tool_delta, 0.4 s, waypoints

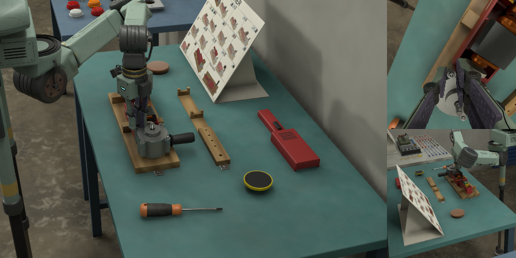R -131 871 1352, 0 100 0, 67 0 75, 15. Base. Camera 974, 2 55 83, 100 -3 0

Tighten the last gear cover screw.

R498496499500499395500 B500500500
